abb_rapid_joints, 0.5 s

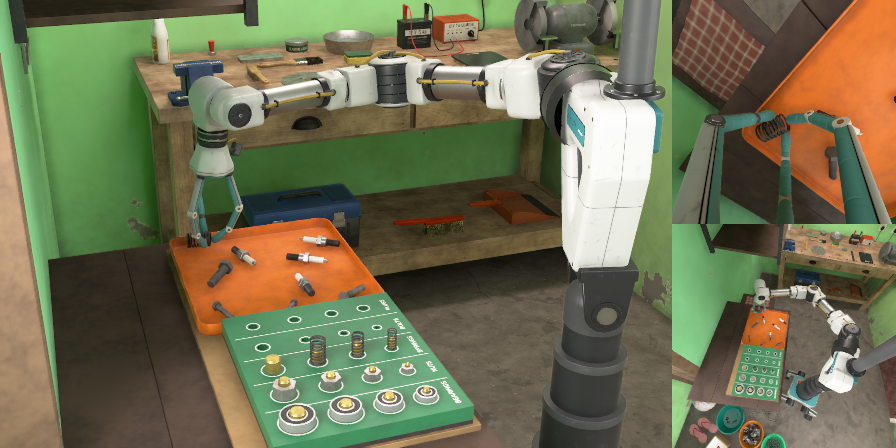R joints 81 43 -81 80 79 -86 -85, 703 -312 43, 9 0 -100, -53 85 -5, 24, tips 0 -22 199, 9 5 196, -17 13 199. Torso joints 358. Base. Camera 401 1334 825, 3 -91 -41, -100 -3 -1
MoveAbsJ [81.4,43.1,-81.3,80.4,78.8,-85.8,-85.0], vmax, fine, tool0;
g_MoveTo 23.5;
Set_thumb [0.0,-22.4,198.5];
Set_index [8.7,5.2,195.9];
Set_middle [-17.3,13.4,199.3];
Set_torso [358.2];
Set_base [0.0,0.0,0.0];

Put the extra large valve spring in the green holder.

MoveAbsJ [82.7,43.1,-80.6,80.7,79.5,-87.7,-84.9], vmax, fine, tool0;
g_MoveTo 8.8;
Set_thumb [0.0,-14.2,196.5];
Set_index [8.3,5.2,195.6];
Set_middle [-11.1,1.4,195.8];
Set_base [0.1,-0.1,0.0];
